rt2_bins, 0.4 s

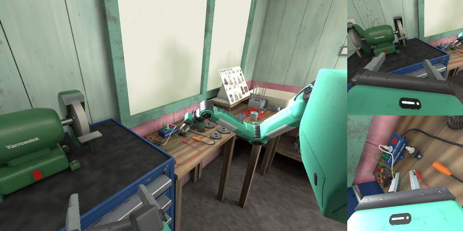R 628 -283 91, 61 -17 -77, -73 -51 -46, 26. L 512 347 282, 86 -51 -7, -50 -79 -34, 110. Base. Camera 320 482 539, 41 -82 -40, -89 -45 1

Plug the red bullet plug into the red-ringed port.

0 123 129 121 85 142 166 195 128 128 128 128 128 128 0 128 128 128
